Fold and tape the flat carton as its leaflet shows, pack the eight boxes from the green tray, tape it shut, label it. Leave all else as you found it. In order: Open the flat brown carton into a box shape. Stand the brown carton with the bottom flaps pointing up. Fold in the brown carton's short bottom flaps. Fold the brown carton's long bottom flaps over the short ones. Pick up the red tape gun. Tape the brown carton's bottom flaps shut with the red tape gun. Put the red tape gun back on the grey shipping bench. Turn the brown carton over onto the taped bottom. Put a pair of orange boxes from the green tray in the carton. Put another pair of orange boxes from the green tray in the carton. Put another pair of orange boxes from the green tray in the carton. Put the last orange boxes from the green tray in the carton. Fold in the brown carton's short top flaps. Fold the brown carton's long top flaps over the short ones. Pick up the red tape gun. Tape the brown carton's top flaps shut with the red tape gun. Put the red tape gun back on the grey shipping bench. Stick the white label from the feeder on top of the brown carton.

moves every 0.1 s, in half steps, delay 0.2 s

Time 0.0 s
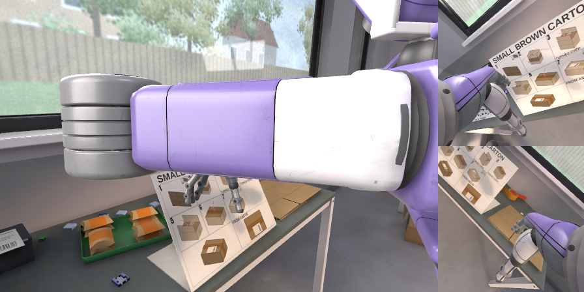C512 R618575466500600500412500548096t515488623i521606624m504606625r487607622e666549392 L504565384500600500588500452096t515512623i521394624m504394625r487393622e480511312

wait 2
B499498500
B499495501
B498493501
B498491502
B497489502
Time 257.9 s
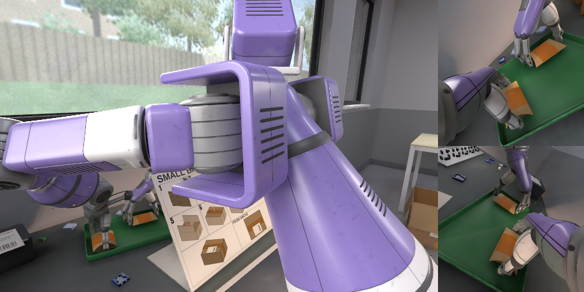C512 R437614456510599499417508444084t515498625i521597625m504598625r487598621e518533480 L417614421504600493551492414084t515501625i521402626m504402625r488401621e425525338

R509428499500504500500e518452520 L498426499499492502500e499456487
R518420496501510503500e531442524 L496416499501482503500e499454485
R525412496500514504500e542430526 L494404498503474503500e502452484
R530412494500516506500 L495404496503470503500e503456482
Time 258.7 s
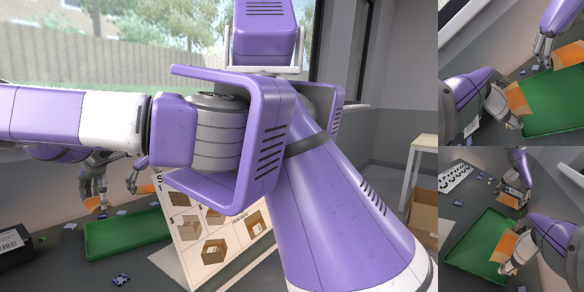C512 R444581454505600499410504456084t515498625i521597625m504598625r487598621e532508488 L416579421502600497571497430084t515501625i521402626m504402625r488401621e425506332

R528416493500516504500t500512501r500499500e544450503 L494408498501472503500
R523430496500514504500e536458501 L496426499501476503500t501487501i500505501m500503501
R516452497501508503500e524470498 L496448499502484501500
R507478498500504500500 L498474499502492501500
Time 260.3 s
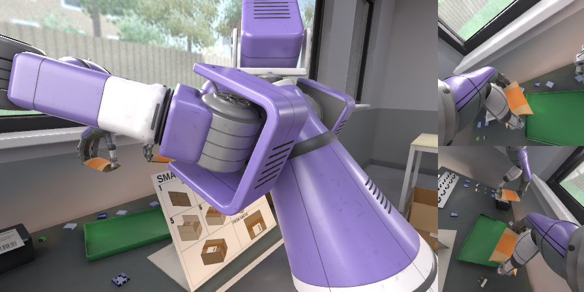C512 R460558460500600500404500472084t516498625i521597625m504598625r488598622e552496493 L422554428500600500586500449084t515501625i521402626m504402626r487401622e432496340

B491473486
Li500506501r500501500 B490471484
B490469483
B490467482
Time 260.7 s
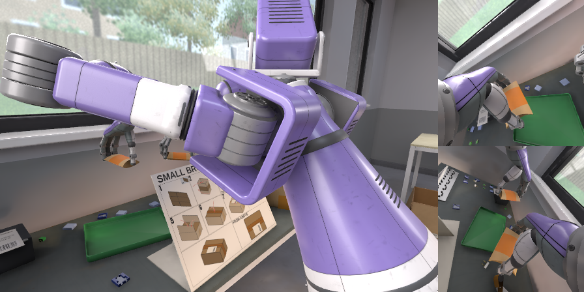C512 R474558470500600500403500476084t516498625i521597625m504598625r488598622e566496500 L434555440500600500584500446084t515501625i521402626m505401626r487401622e441496352

B489465481
B488463481
B488462480
B487461479
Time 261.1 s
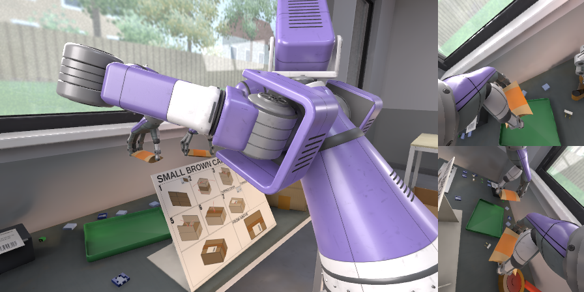C512 R492558483500600500402500482084t516498625i521597625m504598625r488598622e586496507 L450554455500600500581500441084t515501625i521402625m505401626r487401622e453496366

B487461479
B487460479
Rt499511501r501498500 L500500500 B487459478
B486459478
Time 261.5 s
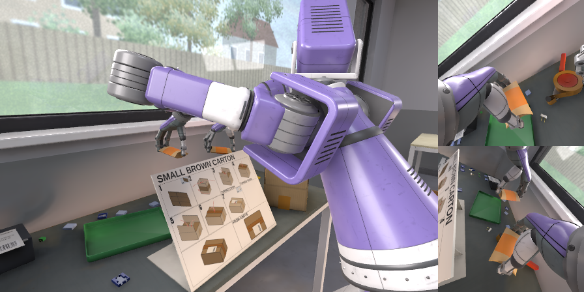C512 R513558495500600500401500488084t516498625i521597625m504598625r488598622e608496514 L470554470500600500577500437084t515501625i521402625m505401626r487401622e467496382

B487459478
B487460479
B487461479
B487462480
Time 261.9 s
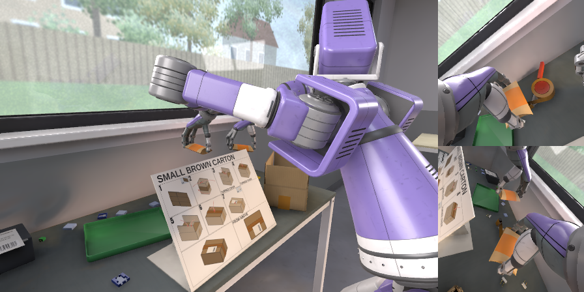C512 R536558508500600500400500494084t515498625i521597625m504598625r488598621e633496520 L492554485500600500573500432084t515501625i521402625m505401626r487401622e483496397

B488464481
B489465482
B490468483
Lt501488501m499503500r501502500 B490469483
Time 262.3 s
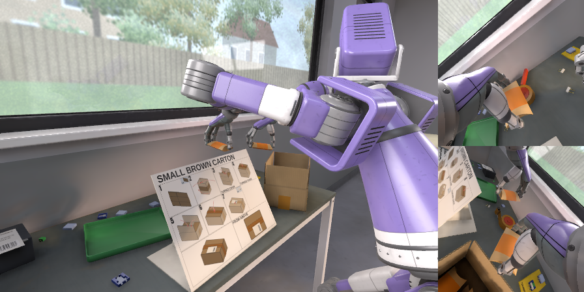C512 R558558517500600500400500500084t515498625i521597625m504598625r488598621e654496524 L512554497500600500569500428084t515501625i521402625m505401626r487401622e498496410

B491471484
B492473486
B493476487
B493479489
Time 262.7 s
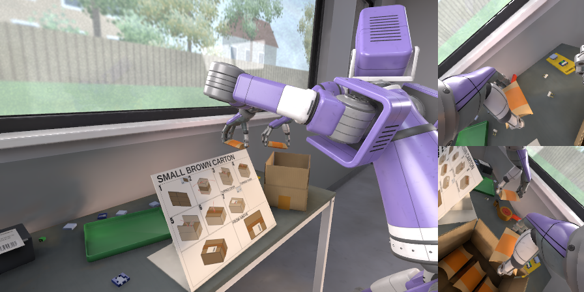C512 R575558524500600500400500504084t515498625i521597625m504598625r488598621e672496527 L529554506500600500566500425084t515501625i521402625m504401625r488401622e511496420

B494482491
B495485492
B496488493
B497491495
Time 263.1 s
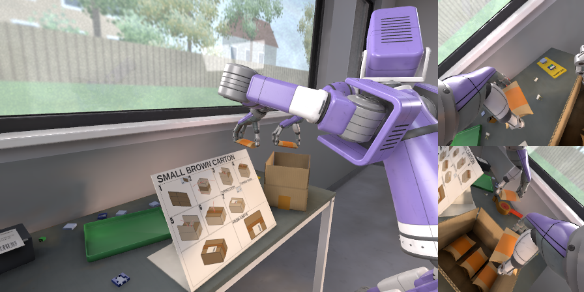C512 R587558528500600500400500507084t515498625i521597625m504598625r488598621e684496528 L540554512500600500563500423084t515501625i521402625m504401625r488401622e519496426

B499495497
Rt501511501r500497501
hold
hold
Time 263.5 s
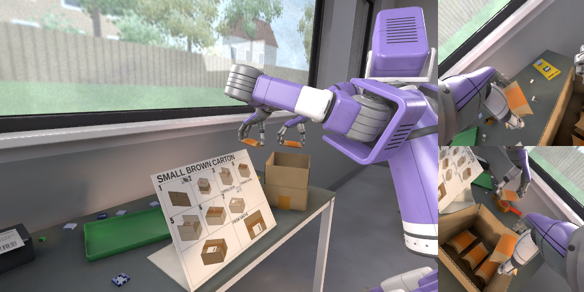C512 R591558529500600500400500508084t515498625i521597625m504598625r488597622e688496528 L543554513500600500563500422084t515501625i521402625m504401625r488401622e522496428

Rr500499500
hold
hold
Lt499488501i499507501m501503500r500502501
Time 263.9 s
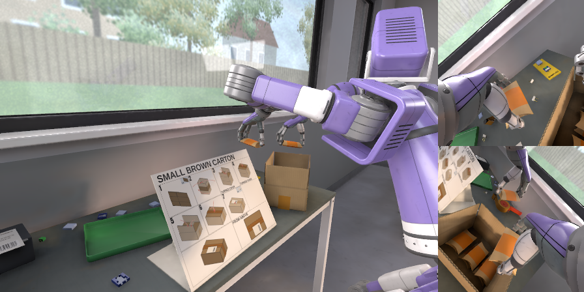C512 R590558529500600500400500508084t516498625i521597625m504598625r488598622e687496528 L543554513500600500563500422084t515501625i521402625m504401625r488401622e522496428

hold
hold
R494510493500514506500
R487522484500530513500 Li500506501m500503500r500501500
R484540479499536515500
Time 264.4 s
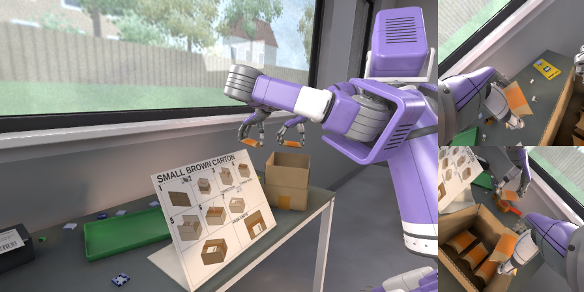C512 R590558529500600500400500509084t516498625i521597625m504598625r488598622e687496528 L543554513500600500563500422084t515501625i521402625m504402625r488401622e522496428

R485556477498536510500
R491580484494524498500
R498596495492510486500e459540513
R503610499492502480500e450536509
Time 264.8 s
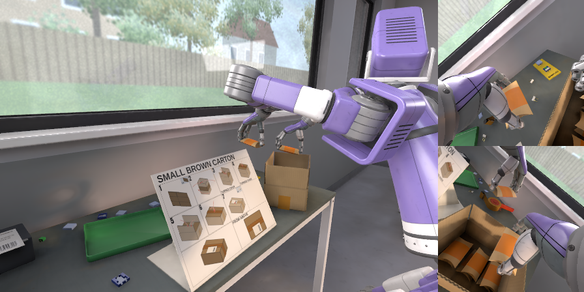C512 R587568525492600500406493533084t516498625i521597625m504598625r488598622e684501530 L543554513500600500563500422084t515501625i521402625m504402625r488401622e522496428

R503608497492500480500
R503600497494498483500
R504586500495498485500
R504566501t499511501r500498500
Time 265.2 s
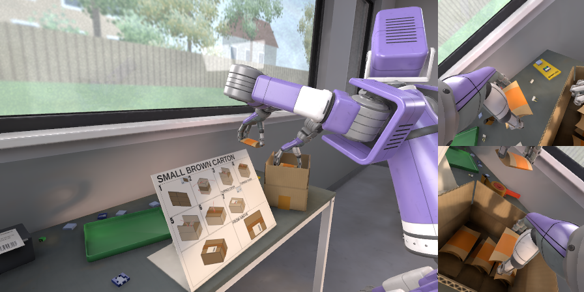C512 R588590524506600494407507535084t516498625i521597625m504598625r488598622e674509532 L543554513500600500563500422084t515501625i521402625m504402625r488401622e522496428

R500546500
R500526500
hold
hold
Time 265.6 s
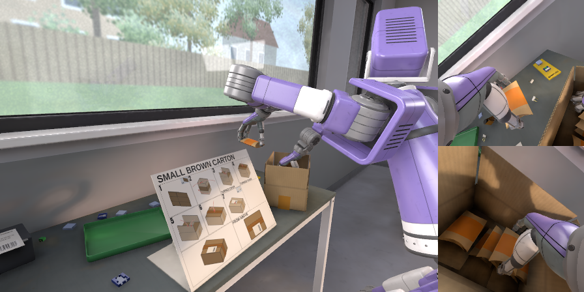C512 R588603524511599492407513534084t516498625i521597625m504598625r488597622e671516532 L543554513500600500563500422084t515501625i521402625m504401625r488401622e522496428

hold
Rt500508501i499494501m500499500
Rt500503500i500498500r500499500
Rt500499500i500501500m500501500r500501500
Rt500499500i500502500m500502500r500502500
Rt500499500i500502500m500503500r500503500 Lt501488501
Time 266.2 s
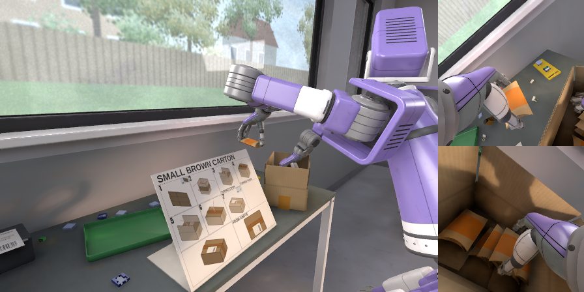C512 R588604524511599493407512534085t515497624i521597625m504598625r488597622e671516532 L543554513500600500563500422084t515501625i521402625m504401625r488401622e522496428

Rt500498500i500502500m500503500r500503500
Rt500495500i500505500m500505500r500506500
Rt500493499i500505499m500506500r500507500
Rt500494499i500504499r500505500
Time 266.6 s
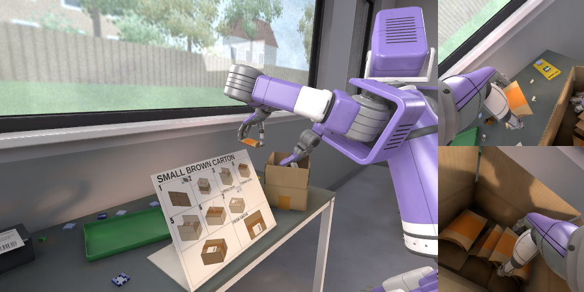C512 R588603524511599493407512534091t515495624i521601625m504601625r488601622e671516532 L543554513500600500563500422084t515501625i521402625m504402625r488401622e522496428

hold
hold
hold
hold
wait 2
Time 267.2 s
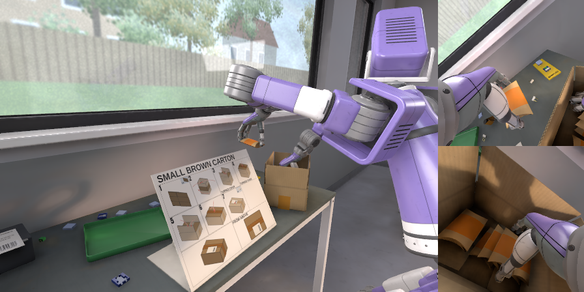C512 R588603524511599493407512534096t515488623i521606624m504606625r488607622e671516532 L543554513500600500563500422084t515501625i521402625m504402625r488401622e522496428

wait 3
R500494500e498488499
R498458499e503464499
R497420501e510444497
R497402501e515436495
R497398501
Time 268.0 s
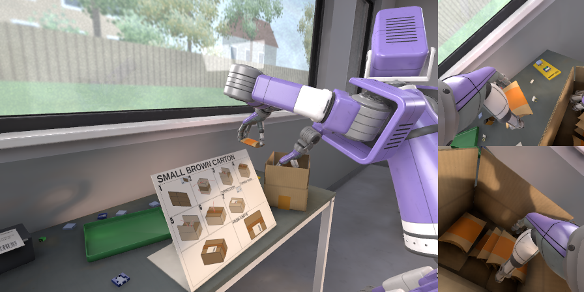C512 R588595524510599493407512534096t515488623i521606624m504606625r488607622e672509532 L543555513500600500563500422084t515501625i521402625m504402625r488401622e522496428

R497398501
R497404503 L507502498500496500500
R497408514499496502500e519454488 L543510494503482503500
R501418532498490506500 L585520489504466506500
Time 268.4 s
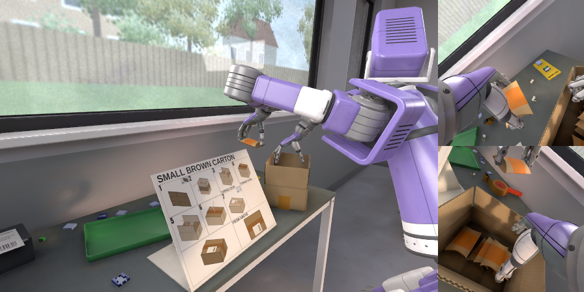C512 R587574525510599493407512534096t515488623i521606624m504606625r488607622e676498530 L543555513500600500563500423084t515501625i521402625m504402625r488401622e522496428

R509444561498478512500 L607526486505458508500
R512464581496470516500 L609526487505456510500e565492607
R511478579496472516500 L607526486505456508500e580500611
R509482563498476512500 L603532487504458506500e591498604
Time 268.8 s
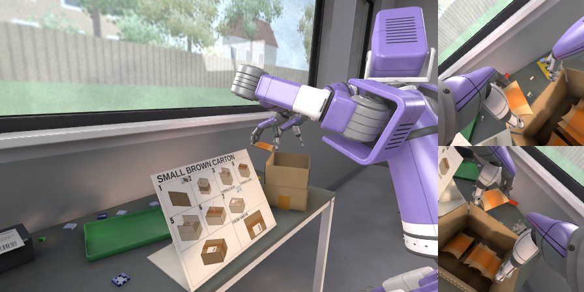C512 R588561536504600492402506521096t515488623i521606624m504607625r488607622e683498529 L563559511494600504582507443084t515501625i521402625m504402625r488401622e531495446

R506490536500486506500 L579548489500468500500e576502577
L550568493496480492500e548524550
L524588494495490485500e506554524
R496500499502500501500 L508598496492496480500e486576508
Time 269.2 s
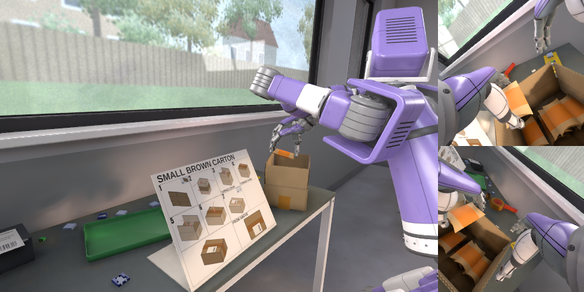C512 R590558545499600491400500510096t515488623i521606624m504607625r488607622e685502530 L580569509492600503593508464084t515501625i521402625m504402625r488401622e546497463

L503602499493500478500
L503598499493500478500
L503588497494500483500
R501500498 L503572499496500488500
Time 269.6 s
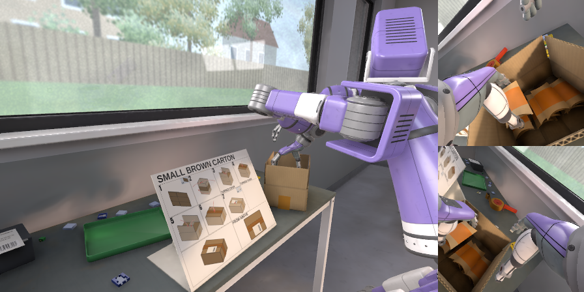C512 R589558544499600492400500510096t515488623i521606624m504607625r488607622e685502530 L582590508507600497594493465084t515501625i521402625m504402625r488401622e543512463

L500554500e502530501
L500540500t499488500i501507501m499503500r499501500e507518505
L500522500
L500508500
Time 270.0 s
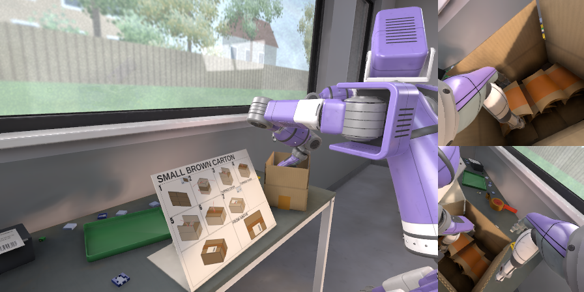C512 R589558544499600492400500510096t515488623i521606624m504607625r488607622e685502530 L582602508512599495593487466084t515501625i521402625m504402625r487401622e543520464

R500500500
hold
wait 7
Rt500506501i500494501m500497500r500498500 Lt501490501i500505501r500501500
Rt500509501i500491501m500494500r500495500 Lt500496500i500502500m500501500
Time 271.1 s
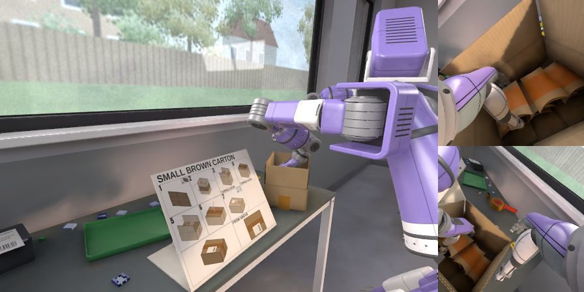C512 R589558544499600492400500510096t515488623i521605624m504606625r488607622e685502530 L582603508512599496593487466084t514501624i522402625m504402625r487401622e543520464

Ri500492501 Lt500501500i500499500m500499500r500499500
Rt499506500i500494500m500494500r500496500 Lt500501500i500499500r500498500
Rt499506500i500494500m500494500r500495500 Lt500502500i500498500m500498500r500497500
Rt500506500i500495500m500494500 Lt500502500i500498500m500497500r500497500
Rt500506500i500494500m500494500r500495500 Lt500505500i500496500m500495500r500495500
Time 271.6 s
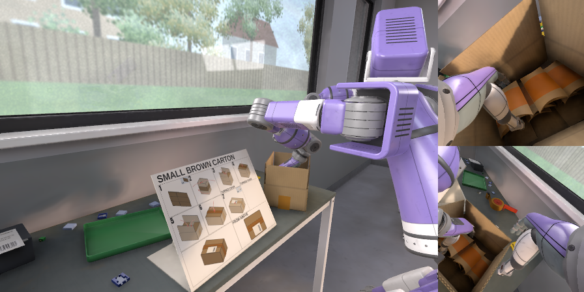C512 R589558544499600492400500510084t515498624i521595625m504599625r488601622e685502530 L582603508512599496593487466088t514503624i522400625m504400625r487399622e543520464

Rt500506500i500494500m500494500r500495500 Lt500509499i500493498m500492499r500492498
Rt500506500i500495500m500495500r500495500 Li500496499m500495499r500495499
Rt500505500i500494500m500495500r500495500 Lt501504499m500499500r501499500
Rt500505500i500495500m500495500r500495500 Lt501500500
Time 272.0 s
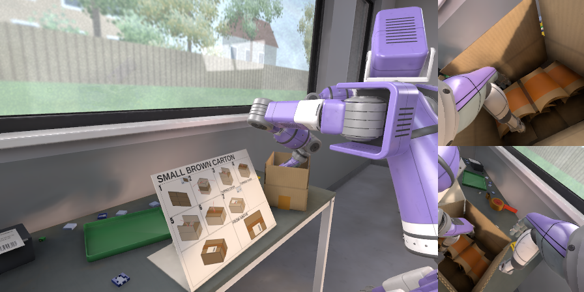C512 R589558544499600492400500510068t515506624i521587625m504591625r488595622e685502530 L582603508512599496593487466096t514511623i522395624m504393625r487392621e543520464

Rt500505500i500495500m500495500r500495500 Li499500500
Rt500505500i500495500m500495500r500495500
Rt500504500i500495500m500495500r500495500
Rt500504500i501495500m500495500r500495500
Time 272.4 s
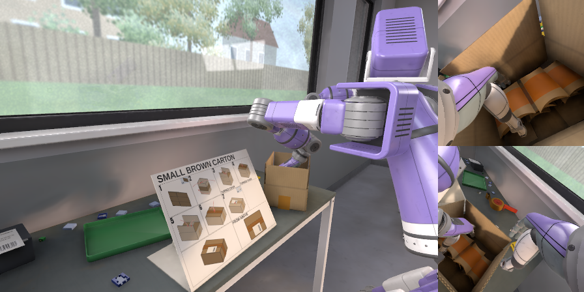C512 R589558544499600492400500510056t515512624i520581625m504585625r488588622e685502530 L582603508512599496593487466096t515512623i521394624m504394625r488393621e543520464

Rt500503500i501495500m500495500r500495500
Rt500503500i500495500m500495500r500495500
Rt500503500i500495500m500495500r500495500
Rt500504500i500495500m500495500r500495500
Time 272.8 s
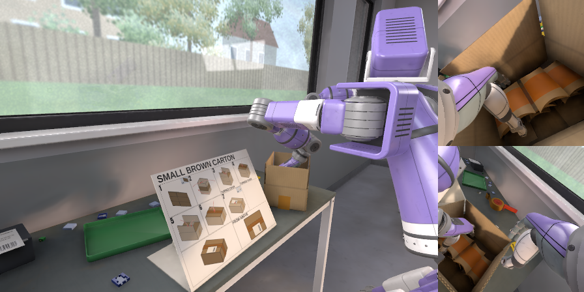C512 R589558544499600492400500510046t515516624i521575625m504579625r488582622e685502530 L582603508512599496593487466096t515512623i521394624m504394625r488393621e543520464

Ri500495500m500495500r500495500
Rt500504500i500495500m500496500r500495500
Rt500504500i500495500m500496500r500495500
Rt500504500i500495500m500496500r500495500
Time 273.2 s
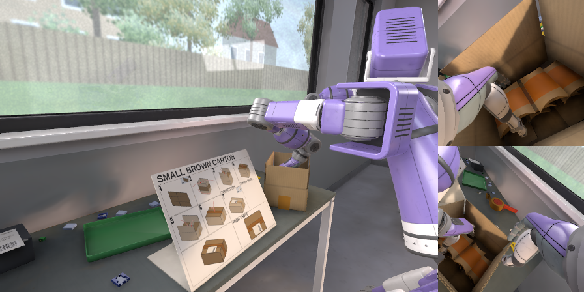C512 R589558544499600492400500510036t515520624i521568625m504573625r488576622e685502530 L582603508512599496593487466096t515512623i521394624m504394625r488393621e543520464

Rt500504500i500495500m500496500r500495500
Rt500504500i500495500m500496500r500495500
Rt500504500i500495500m500496500r500495500
Rt500504500i500495500m500496500r500495500
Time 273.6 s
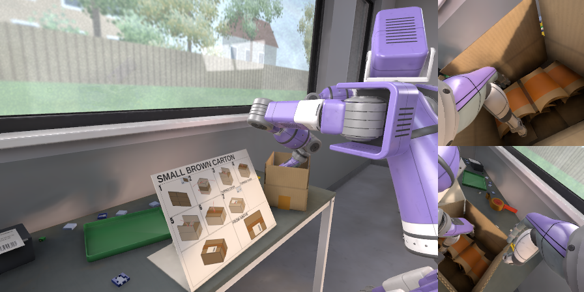C512 R589558544499600492400500510026t515525624i521562625m504568625r488570622e685502530 L582603508512599496593487466096t515512623i521394624m504394625r488393621e543520464

Rt500504500i500495500m500496500r500495500
Rt500504500i500495500m500496500r500495500
Rt500504500i500495500m500496500r500495500
Rt500505500i500495500m500495500r500495500
